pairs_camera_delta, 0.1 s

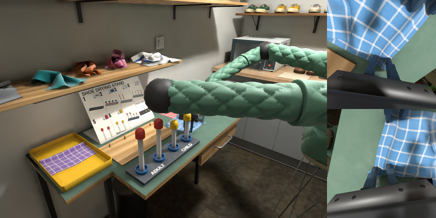R 233 74 1342, -7 99 8, -98 -8 19, 27. L 147 124 1242, 0 91 42, 96 12 -26, 26. Base. Camera 645, 0 -91 -42

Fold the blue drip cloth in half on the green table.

R: position x=+1 y=+4 z=+1 rotation rx=+0.4 ry=-0.1 rz=+0.2 grip=-6 | L: position x=-1 y=+2 z=+0 rotation rx=-0.1 ry=+0.0 rz=-0.1 grip=-5 | base forward=+0 left=+0 turn_left=+0.0
